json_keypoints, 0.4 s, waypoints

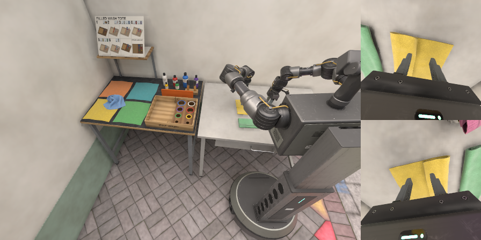R 563 -20 850, 1 12 -99, -99 12 0, 46. L 588 185 849, -1 -11 -99, 99 -13 0, 46. Base. Camera -506 628 1855, 67 5 -74, 1 -100 -6
{"right": {"points": [561.4, -35.0, 968.9, 596.0, -24.5, 849.8, 530.3, -16.5, 849.8]}, "left": {"points": [590.0, 199.2, 968.0, 621.1, 181.3, 848.8, 555.3, 189.6, 848.8]}, "base": [0.0, 0.0, 0.000]}

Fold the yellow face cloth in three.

{"right": {"points": [602.5, -41.7, 958.9, 632.0, -30.4, 838.9, 569.3, -22.8, 840.8]}, "left": {"points": [631.5, 201.0, 958.9, 657.8, 183.0, 838.9, 595.0, 191.0, 840.6]}}
